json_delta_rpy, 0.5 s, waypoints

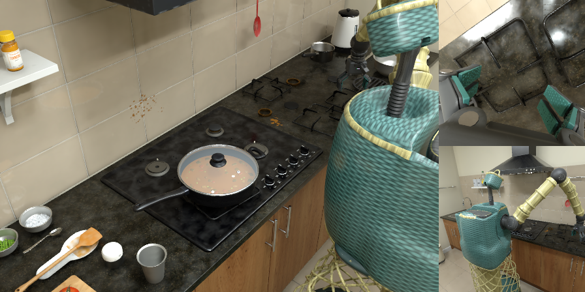R 471 -727 78, 1 0 -100, 74 68 1, 112. Base. Camera -261 1117 1098, 53 -62 -58, -77 -64 -1

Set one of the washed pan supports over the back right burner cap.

{"arm": {"position": {"x": -6.9, "y": -10.0, "z": 1.3}, "rotation": {"roll": -0.4, "pitch": 0.3, "yaw": -0.2}}, "base": {"forward": -0.1, "left": 0.0, "turn_left": 0.0}}
